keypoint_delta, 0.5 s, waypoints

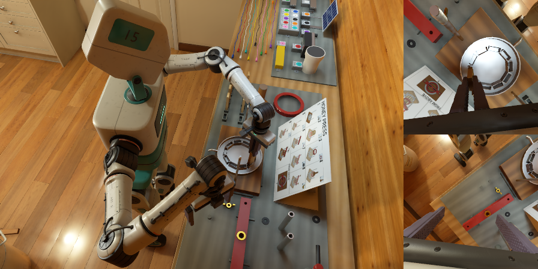R 24 859 324, 0 100 0, 84 0 54, 128. L 223 1011 638, 1 100 -1, -66 1 75, 11. Base. Camera 1178, 0 81 59, 100 0 0

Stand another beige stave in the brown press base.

R500500500 L500506500489500512511500488 B500500500
